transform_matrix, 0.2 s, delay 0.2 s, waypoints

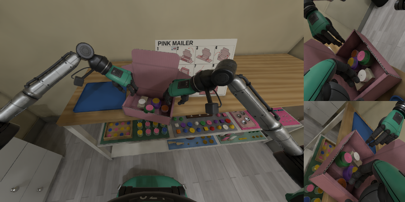R 437 -102 96, 25 -7 -97, 26 97 0, 30, tips 15 25 124, 24 69 126, 7 69 125, -10 40 66, -22 39 60. L 498 117 100, 25 -7 -96, 27 96 0, 30, tips 15 -25 124, 24 -69 125, 6 -69 126, -10 -40 66, -21 -39 60. Base. Head 0 41. Camera 139 0 441, 66 0 -75, 0 -100 0
right matrix: -0.933 0.262 0.247 0.437 0.253 0.965 -0.070 -0.102 -0.257 -0.002 -0.966 0.096; gripper: 0.030; thumb: 0.015 0.025 0.124; index: 0.024 0.069 0.126; middle: 0.007 0.069 0.125; ring: -0.010 0.040 0.066; little: -0.022 0.039 0.060
left matrix: -0.930 0.266 0.255 0.498 0.257 0.964 -0.069 0.117 -0.264 0.001 -0.964 0.100; gripper: 0.030; thumb: 0.015 -0.025 0.124; index: 0.024 -0.069 0.125; middle: 0.006 -0.069 0.126; ring: -0.010 -0.040 0.066; little: -0.021 -0.039 0.060
base: 0.000 0.000 0.000
head: 0.001 0.719

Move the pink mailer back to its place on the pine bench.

right matrix: -0.933 0.262 0.247 0.450 0.253 0.965 -0.070 -0.104 -0.256 -0.003 -0.967 0.060; thumb: 0.015 0.024 0.124; middle: 0.007 0.070 0.126; little: -0.021 0.039 0.059
left matrix: -0.930 0.264 0.254 0.510 0.255 0.964 -0.068 0.114 -0.263 0.002 -0.965 0.064; gripper: 0.029; thumb: 0.015 -0.024 0.124; middle: 0.006 -0.070 0.126; ring: -0.010 -0.040 0.067
head: -0.002 0.719
